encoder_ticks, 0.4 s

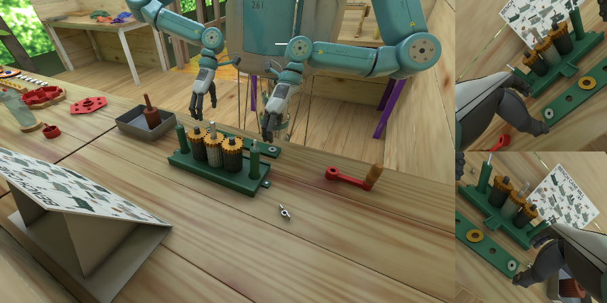R joints 77 34 -118 126 18 -81 111, 367 -120 100, 0 0 -100, 100 0 0, 75, tips 16 2 125, 21 92 125, 4 92 126. L joints 29 37 -66 125 3 -86 71, 368 126 92, 0 0 -100, -100 0 0, 75, tips 15 -2 124, 21 -92 126, 4 -92 125. Torso joints 397. Base. Camera 904 312 484, -64 -42 -64, -51 86 -7
2920,2439,702,3480,2248,1131,3313,75,16,2,125,21,92,125,4,92,126,2378,2471,1291,3468,2082,1066,2859,75,15,-2,124,21,-92,126,4,-92,125,397,0,0,2048

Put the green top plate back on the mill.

2854,2413,675,3387,2178,1182,3337,74,15,3,125,21,92,125,4,92,125,2347,2462,1272,3390,2036,1147,2878,75,15,-2,125,21,-92,126,4,-92,125,397,0,0,2048
